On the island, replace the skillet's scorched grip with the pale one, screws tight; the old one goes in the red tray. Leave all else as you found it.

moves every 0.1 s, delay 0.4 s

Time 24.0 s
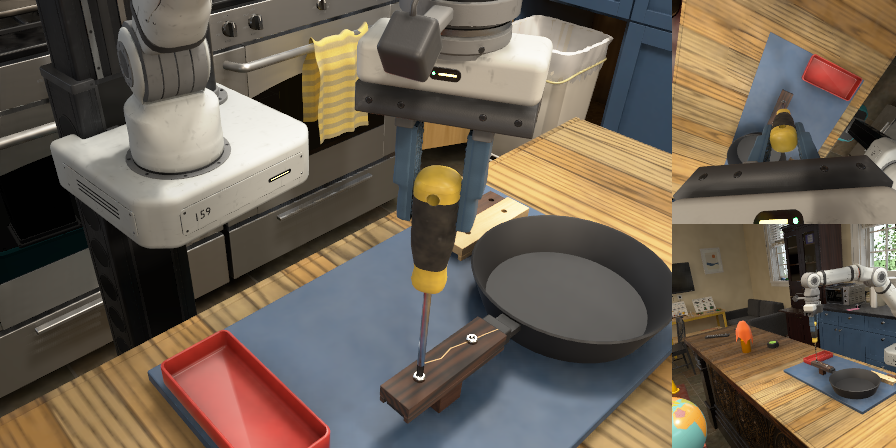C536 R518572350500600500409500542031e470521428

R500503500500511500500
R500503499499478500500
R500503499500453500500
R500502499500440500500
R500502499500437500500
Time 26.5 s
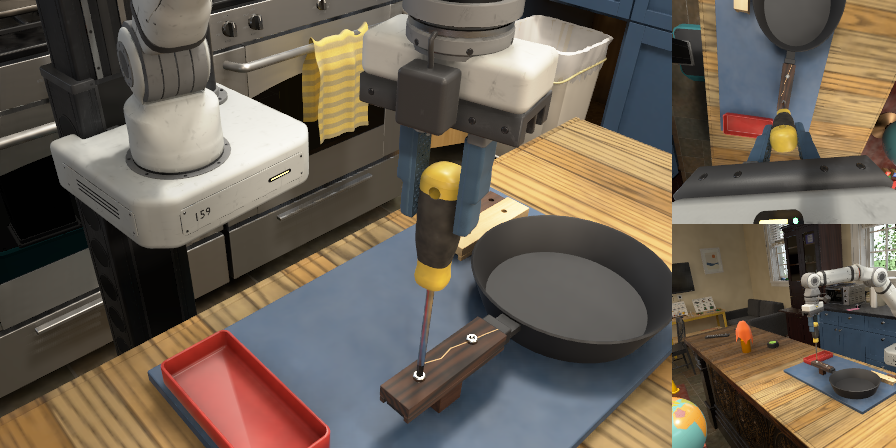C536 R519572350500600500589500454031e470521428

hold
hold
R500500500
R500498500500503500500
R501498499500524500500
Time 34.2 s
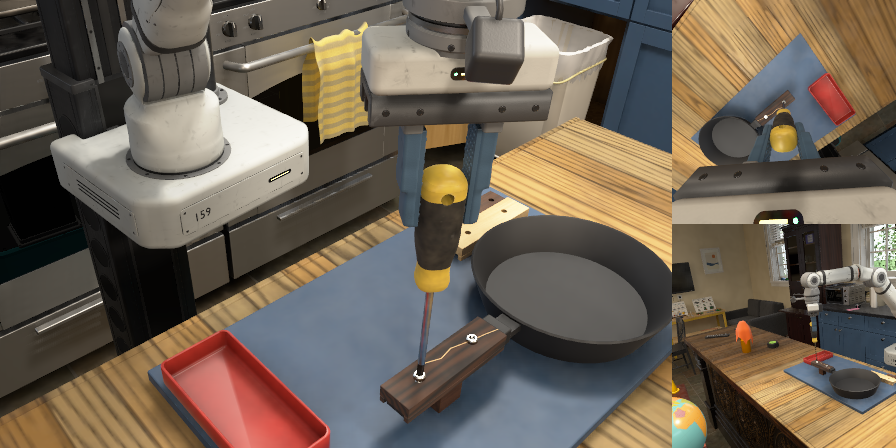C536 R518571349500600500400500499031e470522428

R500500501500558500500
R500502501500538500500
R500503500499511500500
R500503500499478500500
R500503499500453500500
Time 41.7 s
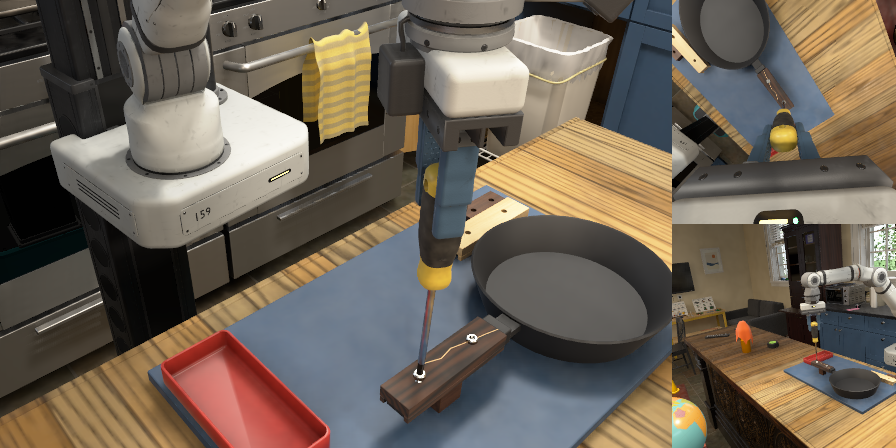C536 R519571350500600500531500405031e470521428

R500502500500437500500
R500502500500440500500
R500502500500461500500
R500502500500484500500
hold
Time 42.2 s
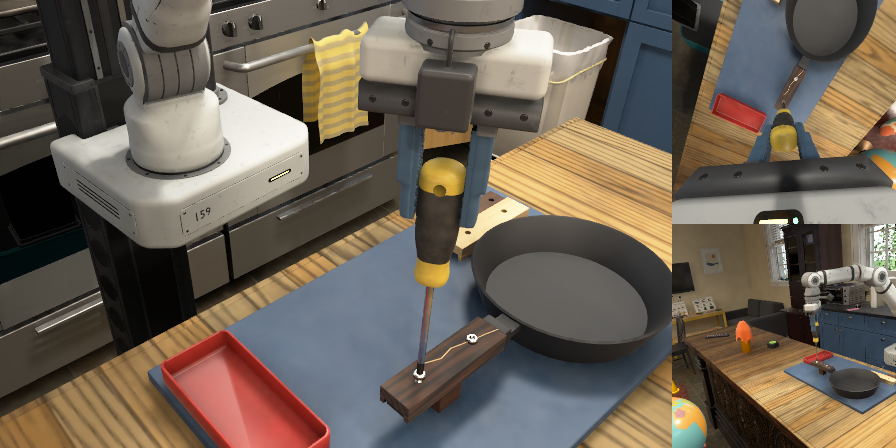C536 R519571350500600500599500485031e470521428

hold
R500500499
R500498499500503500500
R500498500500524500500
R501498500499547500500
R501499500499559500500
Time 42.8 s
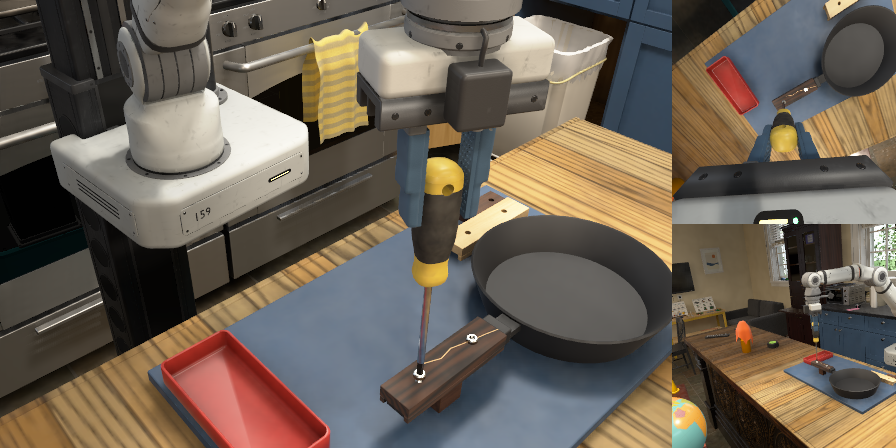C536 R518571350500600500595500530031e469521429

R500499499500562499500
R500500499500562499500
R500500500500562499500
R500500500500562500500
R500500500500562499500
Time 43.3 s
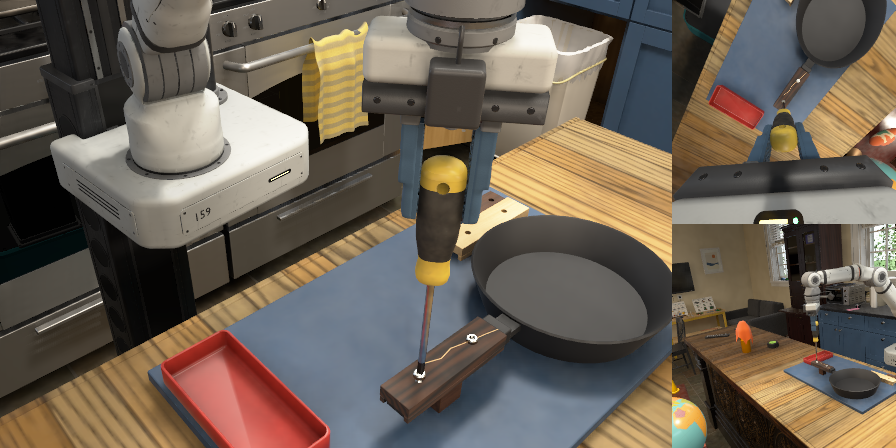C536 R519571350500600499597500476031e470521428

R499500499500562499500
R499499499500562499500
R500499499500562500500
R500500500500562500500
R499500501500562499500
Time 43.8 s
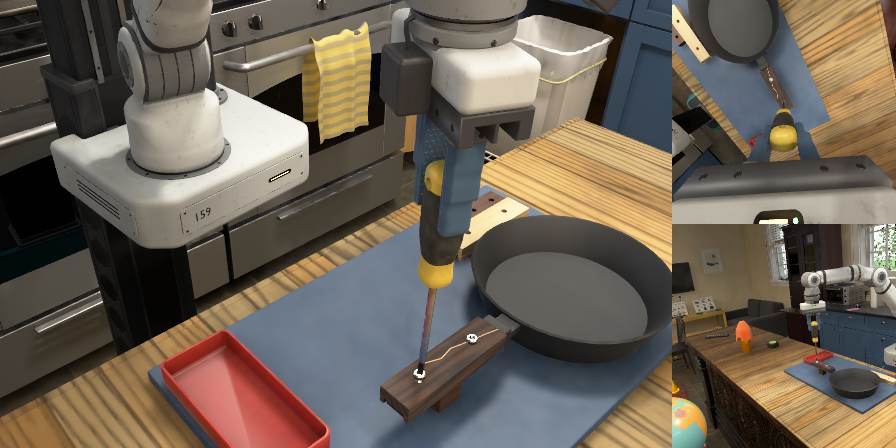C536 R519571350500600500522500402031e470521428

R499500501500562499500
R499499500500562499500
R500500500500562500500
R499500500500562500500
R499499501499562499500
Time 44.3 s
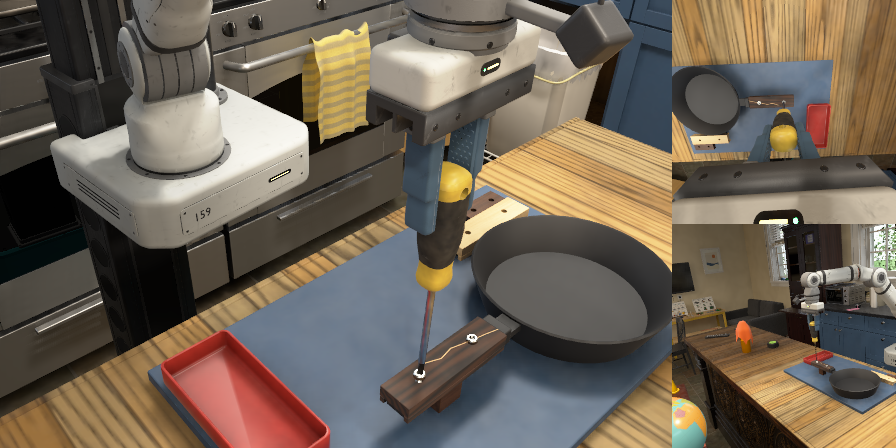C536 R519571349500600500422500437031e470521428

R499499501499562499500
R500499501499562499500
R501500500500562500500
R500500500500558500500
R500502501500538500500
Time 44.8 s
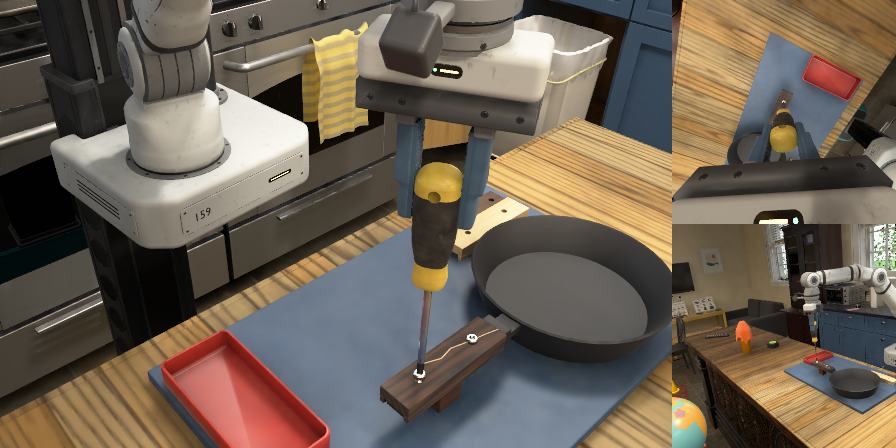C536 R518571349500600500409500542031e470521428

R499503501499511500500
R500503500499479500500
R500503499500454500500
R500502498500441501500
R500502498500438501500
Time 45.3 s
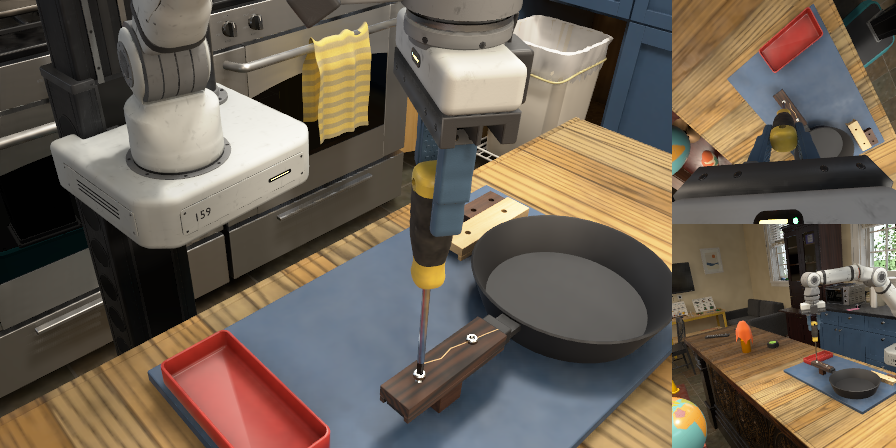C536 R518571350500600500484500599031e470521428

R500502498500438501500
R500502498500438500500
R501502499500438500500
R501502499500439501500
R501502499500439501500
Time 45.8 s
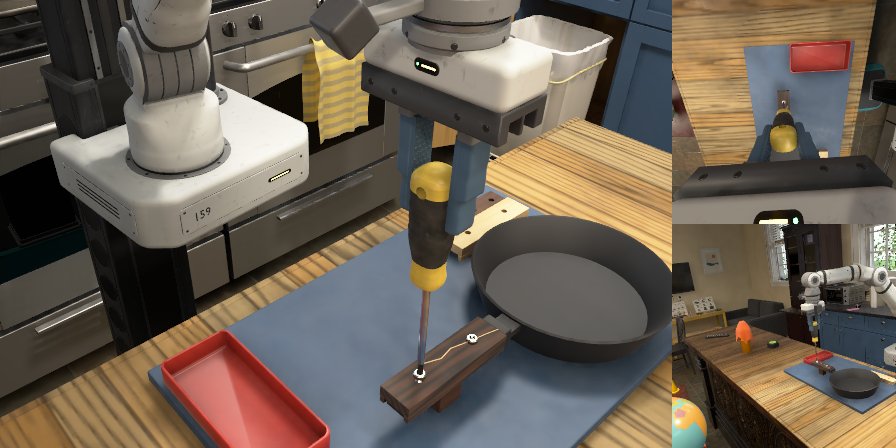C536 R518571350500600500422500563031e469521428

R501502499500438500500
R501502500500438500500
R501502500500438500500
R501502500500438500500
R501502500500438500500
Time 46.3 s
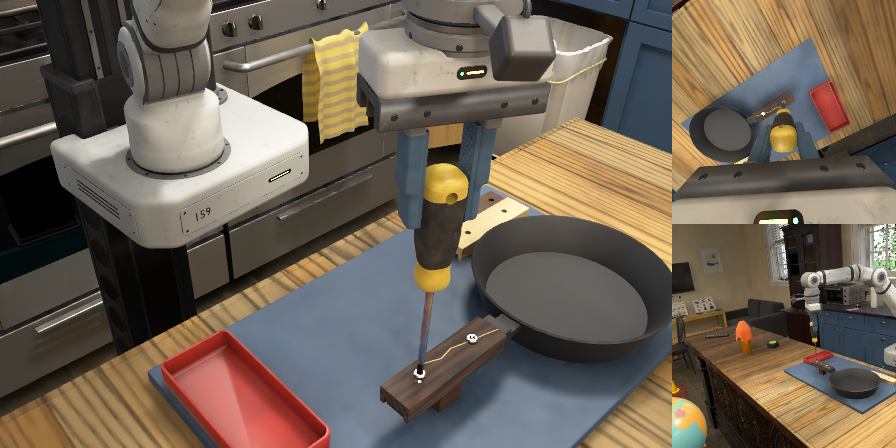C536 R518571349500600500408500461031e470522428

R501502500500438500500
R501502500500438500500
R501502500500438500500
R500502501500438500500
R500502501500438500500
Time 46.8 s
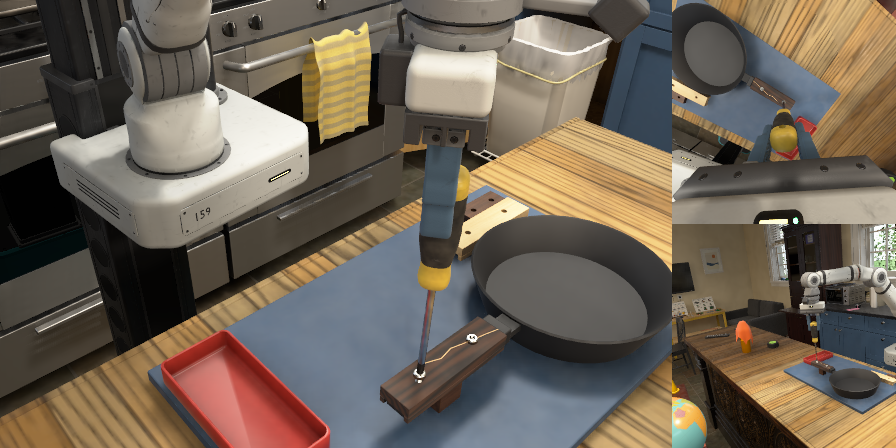C536 R519571349500600500492500400031e470521428

R500502501500442500500
R500502500500462500500
hold
hold
hold
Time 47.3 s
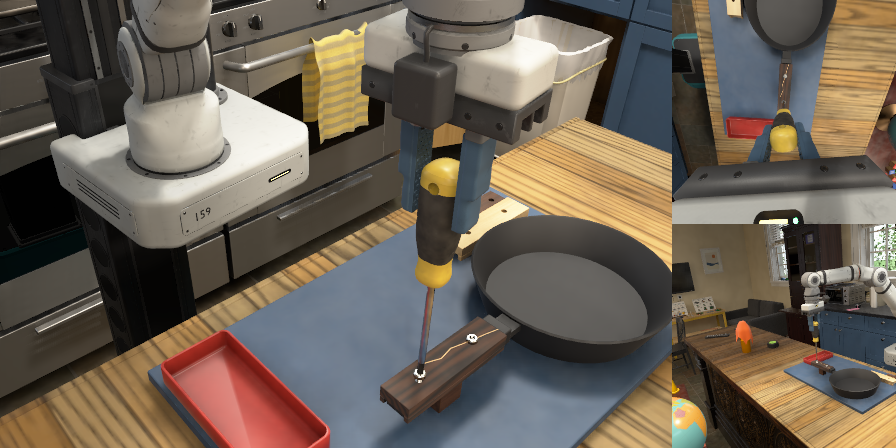C536 R519571350500600500584500446031e470521428

R500499500500502500500
R501497500500507500500
R501494500500520500500
R501493501500533500500
R502494502500546500500
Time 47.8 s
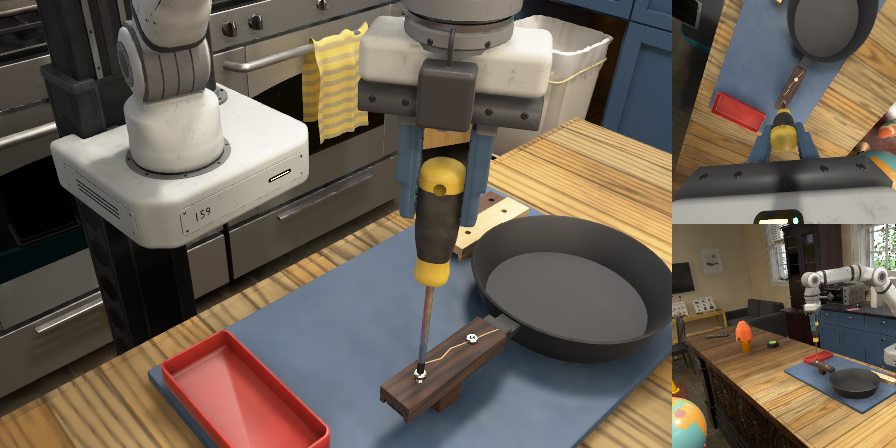C536 R519571350500600500597500476031e470521428

R504496503500554500500
R505498504500557500500
R505500504500558500500
R505500504500558499500
R505500505500558499500
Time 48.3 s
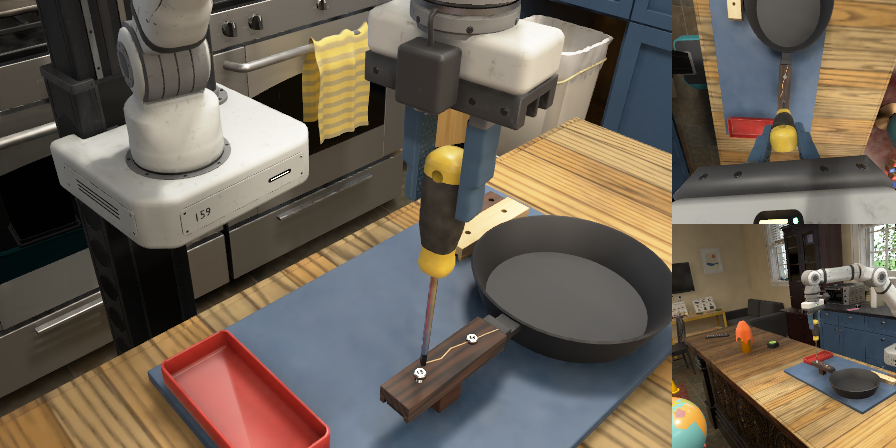C536 R519569350500600500571500429031e470521428

R505499505500558500500
R505499505500558500500
R505500504500558500500
R505499505500558499500
R505499505500558499500
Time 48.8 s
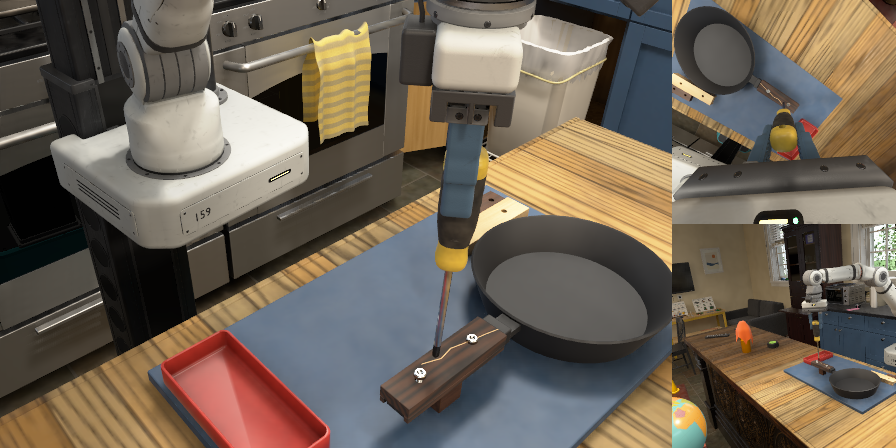C536 R522569353500600500475500403031e471521429

R505499506500558499500
R505500506500558500500
R505500505500558500500
R505500505500558500500
R504500505500558499500
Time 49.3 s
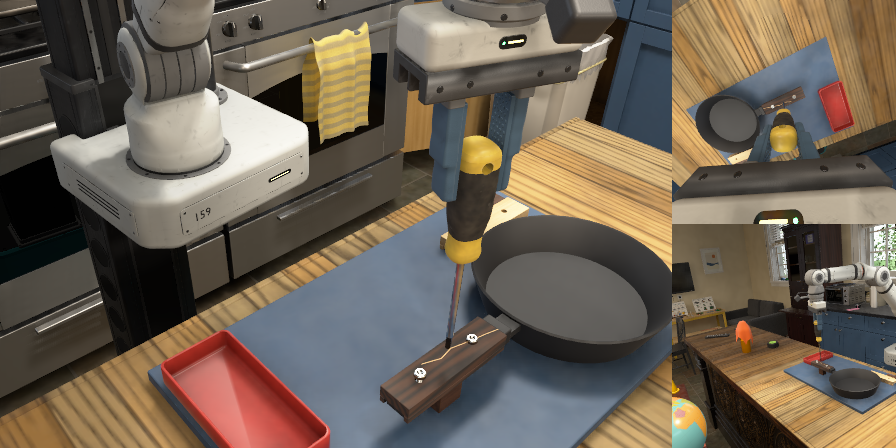C536 R525569355500600500404500472031e472520431

R505499506500558499500
R505499506500558500500
R506499506500558500500
R506500506500558500500
R505499506499558499500
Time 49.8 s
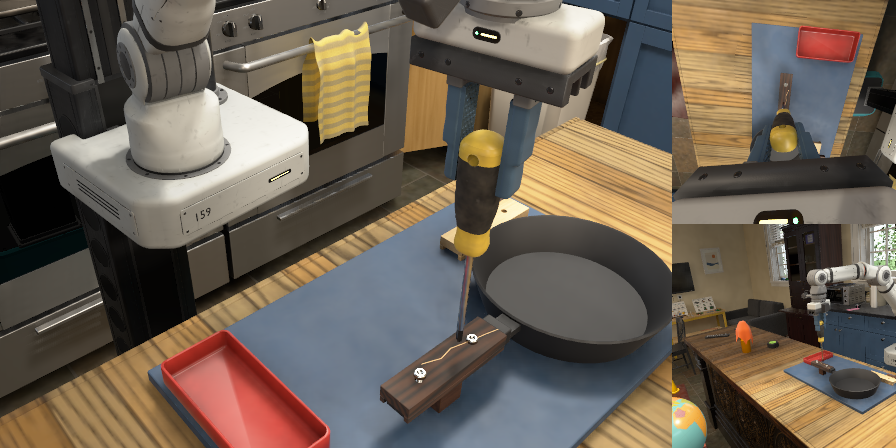C536 R527569358500600500427500569031e473520432

R505499505499555500500
R505499504500546500500
R504500503500534500500
R502500502500519500500
R500499501
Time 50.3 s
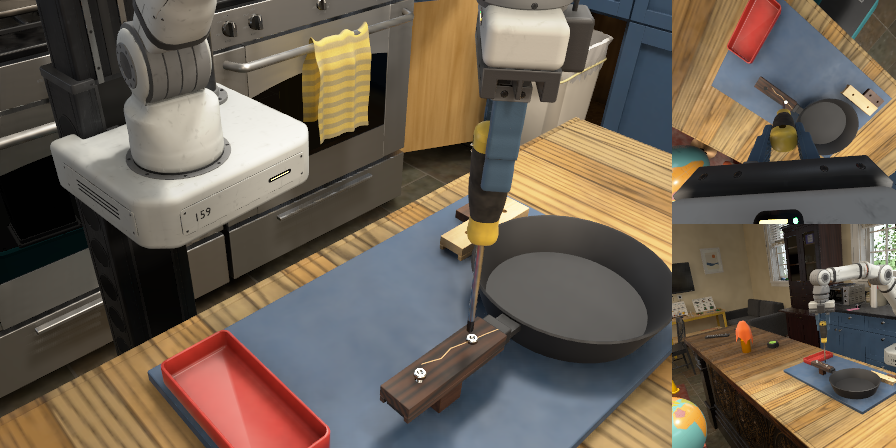C536 R530569361500600500522500598031e474519434

hold
hold
R499502500
R499504500
R500506500
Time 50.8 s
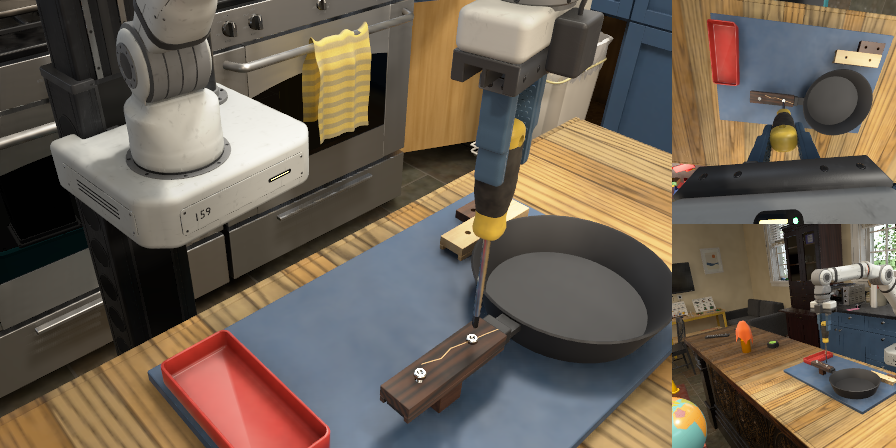C536 R531569362500600500559500581031e474519434

R500507501
R500506501
R499504501
R500503500
R500503500500496500500
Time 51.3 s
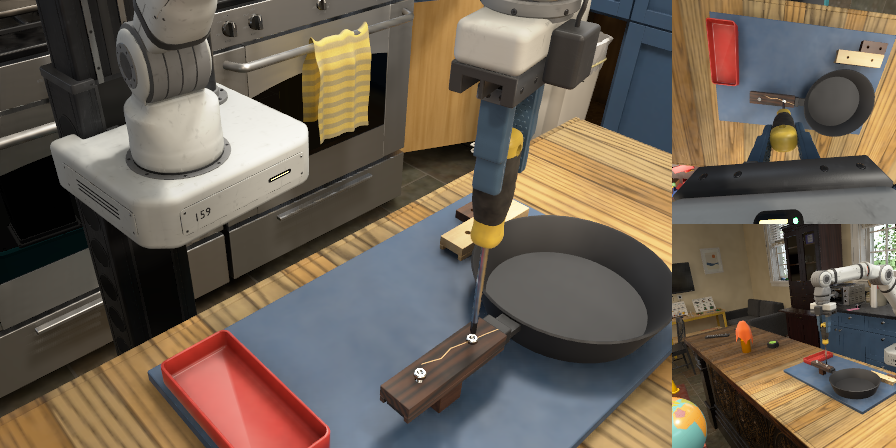C536 R531571362500600500559500581031e474519434

R500503499500476500500
R499503499500453500500
R499503499500441500500
R500503499500438501500
R500503499500437501500
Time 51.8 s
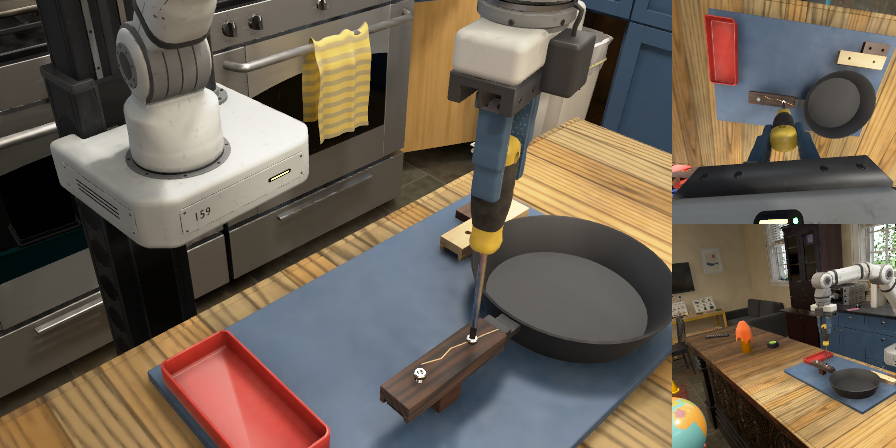C536 R531572362500600500555500584031e474519435

R500503499500437501500
R500503498500437501500
R501503498500437501500
R501502499500438501500
R500502499500438500500
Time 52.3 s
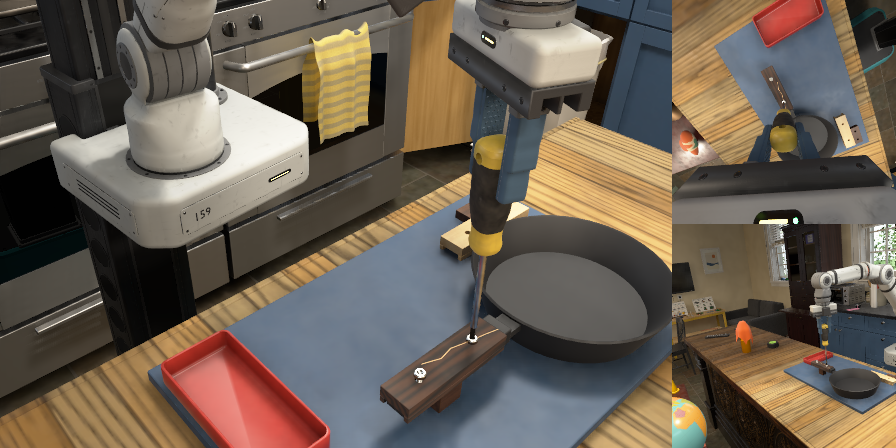C536 R531572362500600500455500589031e474519435

R500502499500437500500
R501502499500437500500
R502502499500438501500
R502502500500438501500
R501502500500438500500
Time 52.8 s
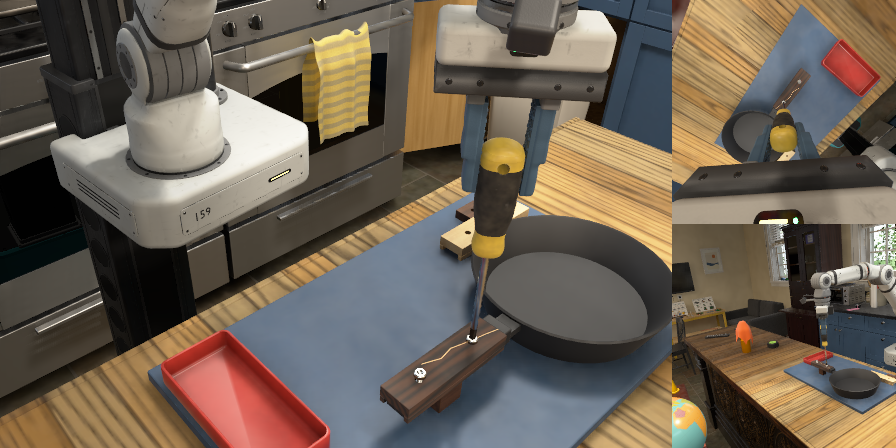C536 R531572361500600500400500499031e474519434

R500502500500438500500
R501502500500437500500
R501502500500437501500
R501502501500438500500
R500502501500438500500
